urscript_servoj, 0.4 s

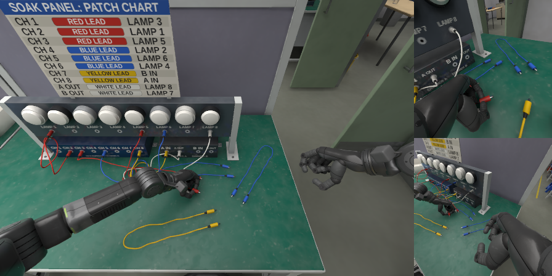R joints -11 78 2 121 97 -50 15, 346 -276 1027, -20 47 -86, 95 31 -6, 13, tips 17 27 106, 17 67 108, 6 43 74, -10 40 66, -21 39 60. L joints 33 35 -65 94 45 -37 37, 420 46 810, -16 -37 -91, -92 40 0, 0, tips 17 -35 106, 19 -56 107, 7 -44 68, -10 -40 61, -21 -40 55. Torso joints 394. Base. Head 0 47. Camera 71 -2 1486, 68 0 -73, 0 -100 0
servoj([-0.1850, 1.3622, 0.0397, 2.1124, 1.6923, -0.8656, 0.2614]) # right
rq_move(221) # right
set_thumb([0.017, 0.027, 0.106]) # right
set_index([0.017, 0.067, 0.108]) # right
set_middle([0.006, 0.043, 0.074]) # right
set_ring([-0.010, 0.040, 0.066]) # right
set_little([-0.021, 0.039, 0.060]) # right
servoj([0.5743, 0.6193, -1.1401, 1.6397, 0.7802, -0.6460, 0.6417]) # left
rq_move(255) # left
set_thumb([0.017, -0.035, 0.106]) # left
set_index([0.019, -0.056, 0.107]) # left
set_middle([0.007, -0.044, 0.068]) # left
set_ring([-0.010, -0.040, 0.061]) # left
set_little([-0.021, -0.040, 0.055]) # left
set_torso([0.394])
set_base([0.000, 0.000, 0.0000])
set_head([0.0007, 0.8207])

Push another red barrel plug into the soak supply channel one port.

servoj([-0.1858, 1.3624, 0.0405, 2.1125, 1.6922, -0.8655, 0.2614]) # right
rq_move(220) # right
set_middle([0.006, 0.044, 0.074]) # right
servoj([0.3813, 0.6393, -1.0048, 1.9562, 0.3633, -0.9384, 1.1223]) # left
set_thumb([0.019, -0.045, 0.100]) # left
set_index([0.021, -0.046, 0.101]) # left
set_middle([0.007, -0.044, 0.063]) # left
set_ring([-0.010, -0.041, 0.057]) # left
set_little([-0.021, -0.041, 0.052]) # left
